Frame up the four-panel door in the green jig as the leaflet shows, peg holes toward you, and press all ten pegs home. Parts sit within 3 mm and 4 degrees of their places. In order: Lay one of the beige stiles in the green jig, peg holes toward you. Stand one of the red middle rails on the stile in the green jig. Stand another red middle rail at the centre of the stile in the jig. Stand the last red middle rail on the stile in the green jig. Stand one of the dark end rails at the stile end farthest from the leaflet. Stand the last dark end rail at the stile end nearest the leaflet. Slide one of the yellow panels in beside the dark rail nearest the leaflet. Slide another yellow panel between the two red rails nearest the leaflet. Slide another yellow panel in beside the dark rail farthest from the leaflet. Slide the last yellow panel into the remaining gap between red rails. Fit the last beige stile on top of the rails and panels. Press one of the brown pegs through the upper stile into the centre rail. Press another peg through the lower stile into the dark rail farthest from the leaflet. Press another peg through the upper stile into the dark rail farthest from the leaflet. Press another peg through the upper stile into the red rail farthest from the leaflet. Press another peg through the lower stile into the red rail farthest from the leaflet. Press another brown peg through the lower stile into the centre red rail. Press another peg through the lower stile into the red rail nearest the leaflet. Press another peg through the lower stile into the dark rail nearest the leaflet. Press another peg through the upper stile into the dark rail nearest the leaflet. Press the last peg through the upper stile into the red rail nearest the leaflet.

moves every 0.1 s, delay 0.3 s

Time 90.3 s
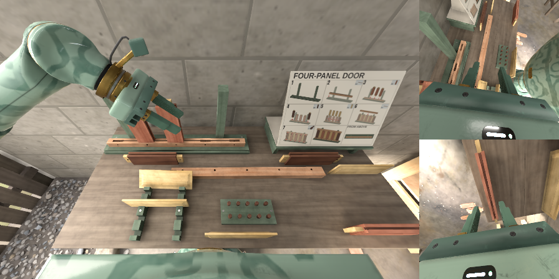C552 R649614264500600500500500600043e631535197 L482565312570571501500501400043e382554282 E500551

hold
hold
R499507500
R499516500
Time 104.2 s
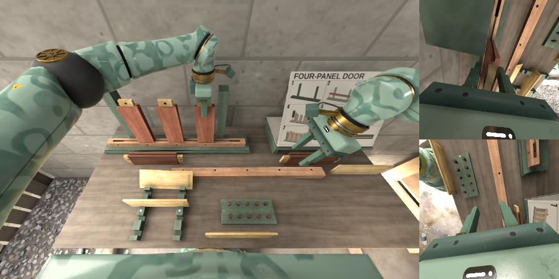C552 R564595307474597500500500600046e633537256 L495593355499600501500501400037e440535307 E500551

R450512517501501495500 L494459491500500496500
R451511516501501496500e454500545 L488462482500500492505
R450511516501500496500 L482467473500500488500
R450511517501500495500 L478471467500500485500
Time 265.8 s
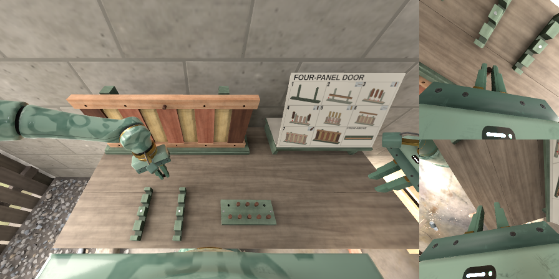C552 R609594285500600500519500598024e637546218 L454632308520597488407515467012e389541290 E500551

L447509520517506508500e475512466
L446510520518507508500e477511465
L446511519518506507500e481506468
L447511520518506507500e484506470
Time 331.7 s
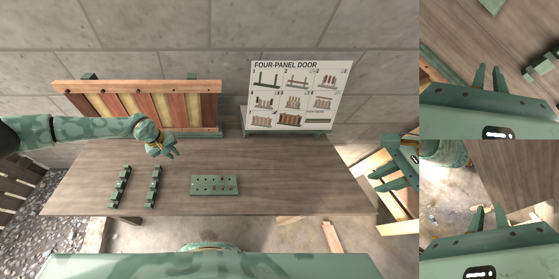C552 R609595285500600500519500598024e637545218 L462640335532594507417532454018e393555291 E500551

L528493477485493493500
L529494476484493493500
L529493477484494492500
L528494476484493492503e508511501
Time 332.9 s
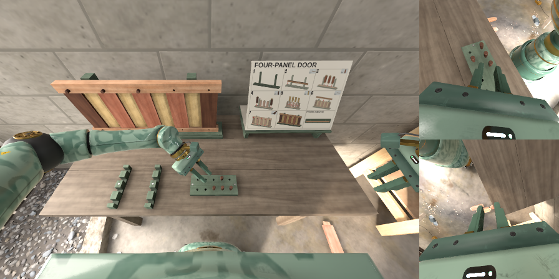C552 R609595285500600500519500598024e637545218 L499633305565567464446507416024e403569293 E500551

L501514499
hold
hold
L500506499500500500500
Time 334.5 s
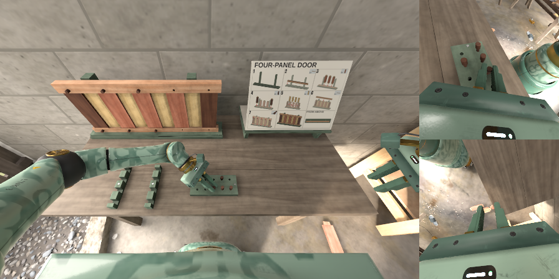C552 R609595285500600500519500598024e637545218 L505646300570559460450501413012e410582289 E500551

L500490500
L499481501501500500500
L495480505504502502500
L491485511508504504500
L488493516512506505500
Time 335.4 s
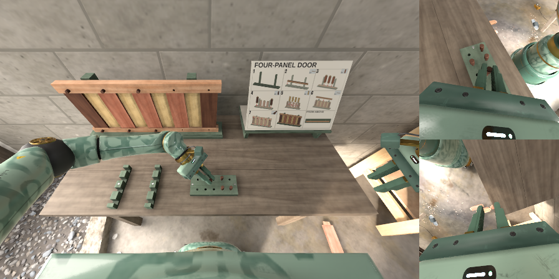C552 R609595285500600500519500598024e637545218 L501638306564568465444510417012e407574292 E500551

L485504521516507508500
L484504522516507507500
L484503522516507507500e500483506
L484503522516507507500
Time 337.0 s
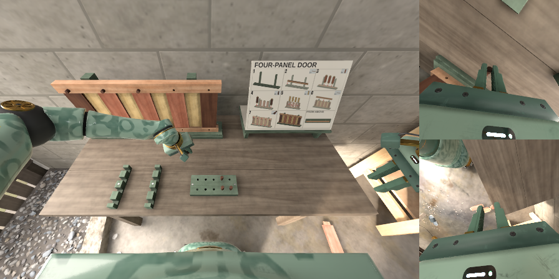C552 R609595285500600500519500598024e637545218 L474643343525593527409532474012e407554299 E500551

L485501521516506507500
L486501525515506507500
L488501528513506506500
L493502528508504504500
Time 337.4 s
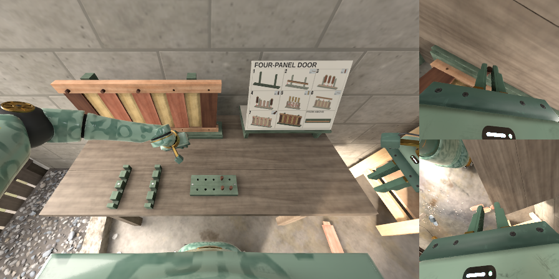C552 R609595285500600500519500598024e637545218 L468644352519587546404526491012e406554299 E500551

L497502524504501502500
L499501514
hold
L500499500
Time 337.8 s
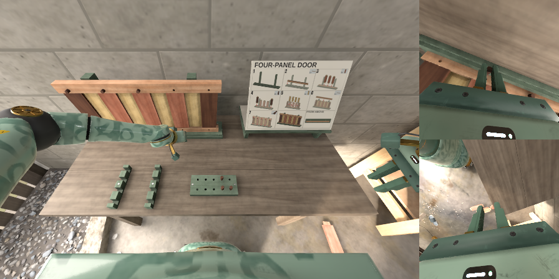C552 R609595285500600500519500598024e637545218 L464645364516580557402519501012e407557299 E500551

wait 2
L500499502
L500498504
L500497505
L500498506
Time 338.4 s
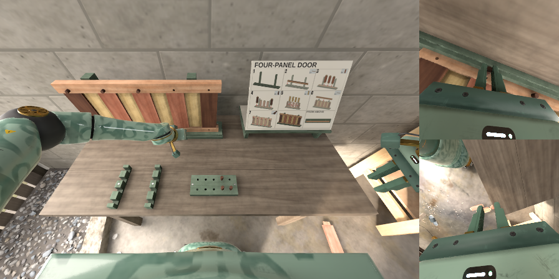C552 R609595285500600500519500598024e637545218 L464645366516580558402519501012e409558299 E500551

L500499505
L500499505
L499499506
L499500506
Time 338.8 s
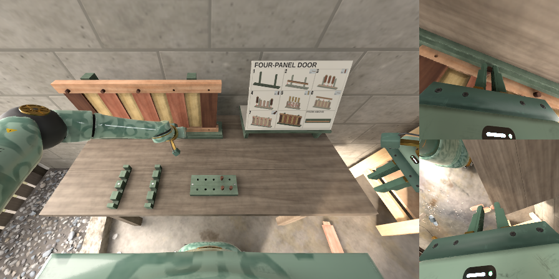C552 R609595285500600500519500598024e637545218 L464644368516580558402519501012e410557300 E500551

L500500506
L500500505
L501499505
L501499507
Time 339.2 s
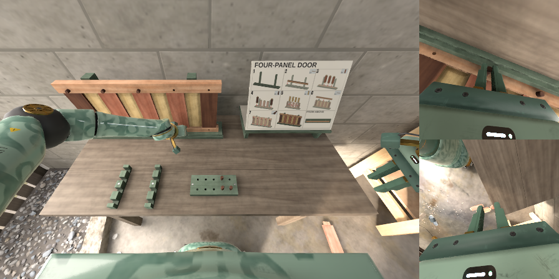C552 R609595285500600500519500598024e637545218 L464644371516580558402519501012e411557301 E500551

L500500508
L500500506
hold
hold
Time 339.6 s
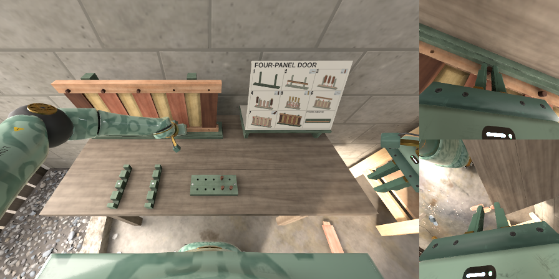C551 R609595285500600500519499598024e637545218 L464644373516580557402519500012e413557301 E500551

L500500501500500500500
hold
hold
hold
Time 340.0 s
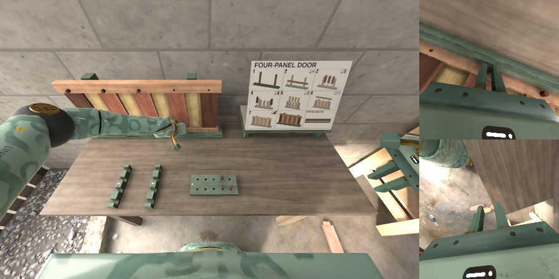C551 R609595285500600501519499598024e637545218 L464644374516580557402519501012e413557302 E500551

hold
L500500500
hold
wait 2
L500500500500500500510
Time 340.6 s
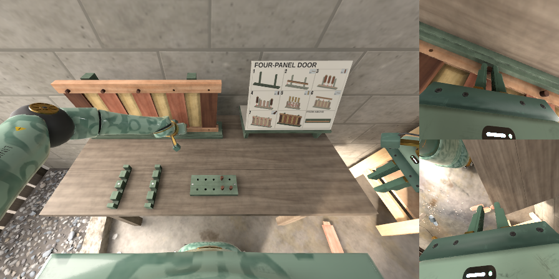C552 R609595285500600500519500598024e637545218 L464644374516580557402519500012e413557301 E500551

L500500500500500500508
hold
hold
L500500498
L500500494
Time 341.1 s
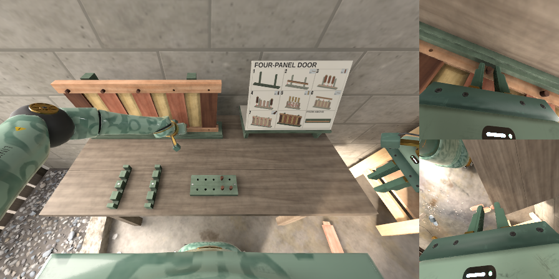C552 R609595285500600500519500598024e637545218 L464644374516580557402519500021e413557301 E500551

L500500491501500500500
L500500488
L501500488
L501500493
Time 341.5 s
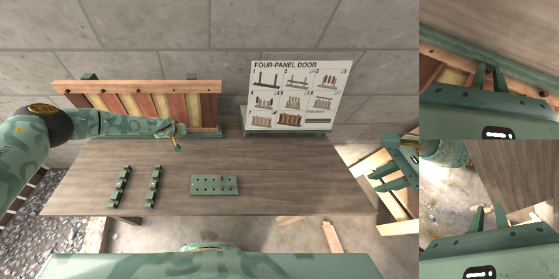C552 R609595285500600500519500598024e637545218 L464644373516580557402519500020e413557301 E500551

L500500498
hold
L500499500500500500480
hold
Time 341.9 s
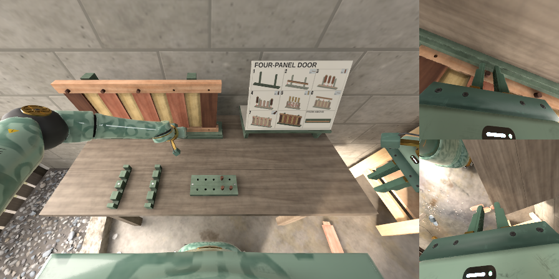C552 R609595285500600500519500598024e637545218 L464644368516580558402519501020e410558300 E500551

hold
hold
L500500501
L500499504
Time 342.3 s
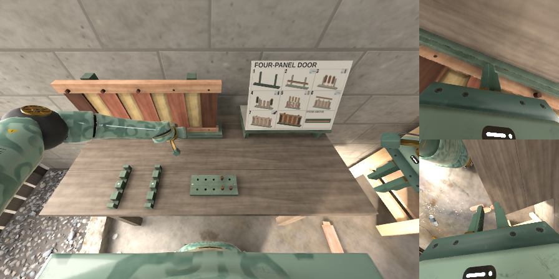C552 R609595285500600500519500598024e637545218 L464644368516580558402519501000e410558300 E500551

L500499507
L500499509
L499499512
L499499515
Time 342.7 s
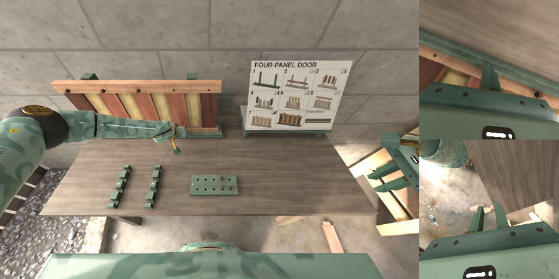C552 R609595285500600500519500598024e637545218 L464644370516580558402519501000e411558300 E500551

L499499514
L499499510
L498497509502500500500
L498498509
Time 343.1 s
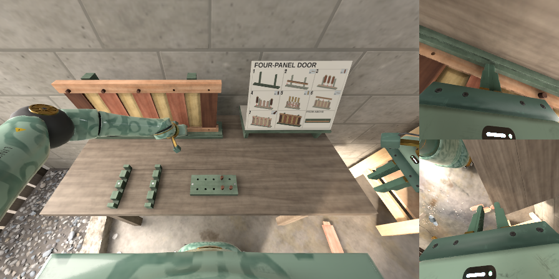C551 R609595285500600501519499598024e637546218 L464645372516581557402519501000e413558301 E500551

hold
hold
hold
L498498506
L498498497
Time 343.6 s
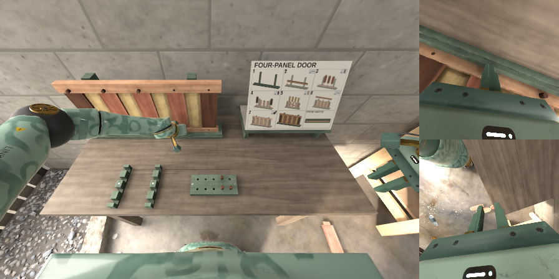C551 R609595285500600501519499598024e637546218 L464645373517581556402519501000e413557302 E500551

L500497485501499500500
L505498470496498498500
L510495465492496496510
L514496470488494494507
L516498477485493493500
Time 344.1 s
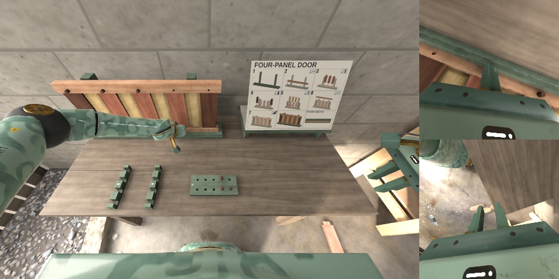C552 R609595285500600500519500598024e637545217 L464644369516580557402519501000e411557300 E500551

L518498480484493493505
L518497479484493493506
L518496478484493493500
L518496479484493493503
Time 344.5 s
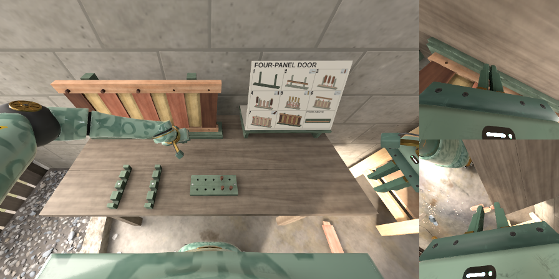C552 R609595285500600500519500598024e637545218 L469643357519587545404526489004e409554300 E500551

L518496480484493493500
L518496479484493492500
L518496479484493492500
L518496480484494493505
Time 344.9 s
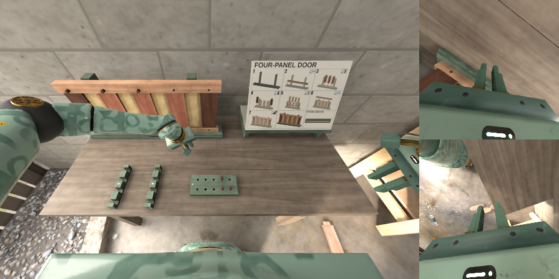C552 R609595285500600500519500598024e637545218 L478641348525594525410532470013e411553301 E500551

L518495480484494493500
L518495479484493493503
L518495479484493492500
L519494480484493492500
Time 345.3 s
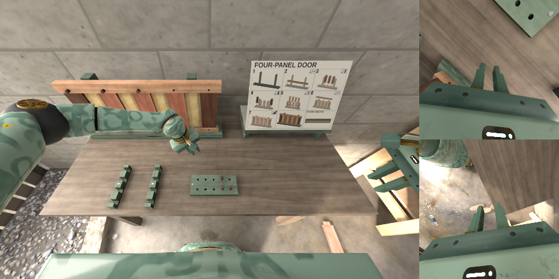C552 R609595285500600500519500598024e637545218 L485640340533594508417532455018e413555301 E500551

L518494480484493493500
L518494480485493493500
L519494480485493493500
L519493480484493493503
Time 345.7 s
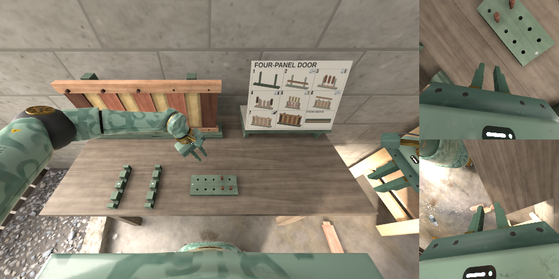C552 R609595285500600500519500598024e637545218 L494638330544589488427528438021e414560301 E500551

L519493481484493492500
L519493481484493492500
L518493480485493493500
L518495481485493493500
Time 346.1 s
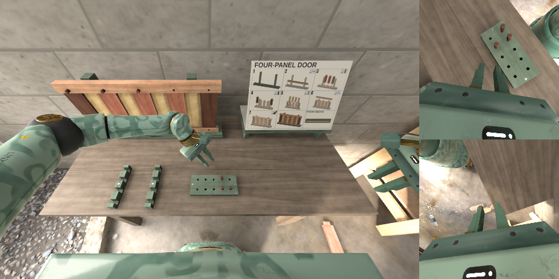C552 R609595285500600500519500598024e637545218 L501635323553581475435520427024e415564300 E500551

L518500482485493493500
L515507484487494493500
L509516490493497496500
L503519496497499498500
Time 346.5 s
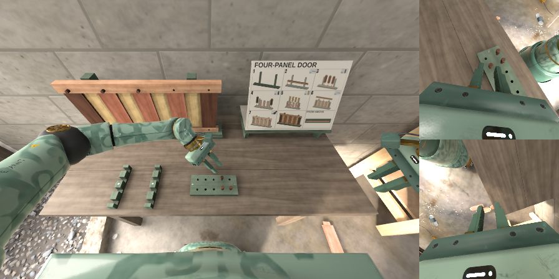C552 R609595285500600500519500598024e637545218 L509633315564568465445509417024e416571298 E500551

L501512499
hold
hold
L499504501
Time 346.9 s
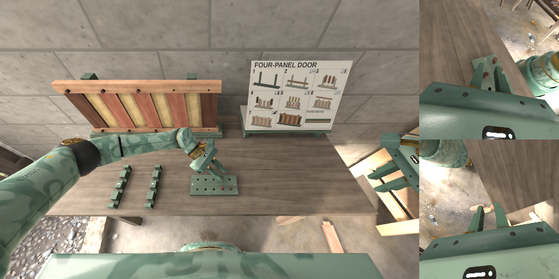C552 R609595285500600500519500598024e637545218 L513639310570559460450501413024e419579295 E500551

L498510503
L499512502
L500511500
L500507499
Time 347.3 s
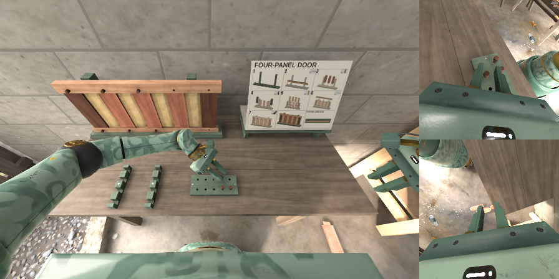C552 R609595285500600500519500598024e637545218 L513640311571558460450501413024e420580294 E500551

hold
L500500500
L500500500500500500476
hold
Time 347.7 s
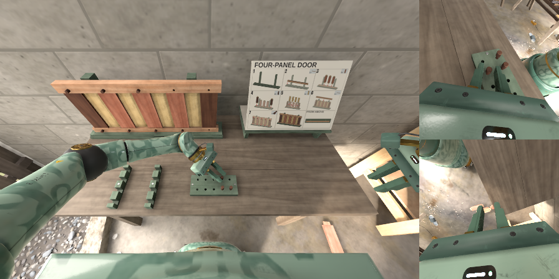C552 R609595285500600500519500598024e637545218 L513645311571558460450501413024e422582293 E500551

hold
hold
hold
hold
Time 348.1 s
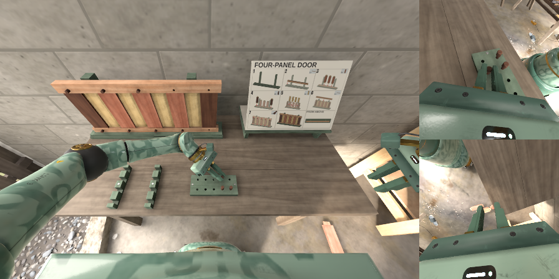C552 R609595285500600500519500598024e637545218 L513645311571558460450501413012e422582293 E500551

L500489500
L499479500501500501500
L498479504505503503500e494480510
L496486509508505505500e500477512
L496494513511507507500e506479512
L495501515514509508500
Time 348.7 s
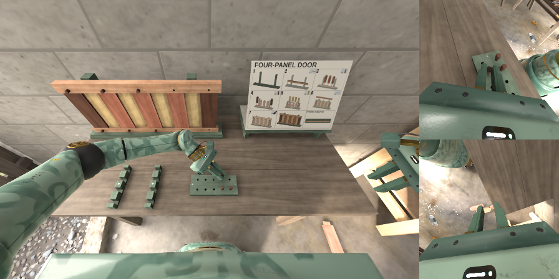C552 R609595285500600500519500598024e637545218 L513641311570559461450501413012e420579294 E500551

L494505516515509509500
L494505517515509509500
L494504517515509509500
L494504517515509509500
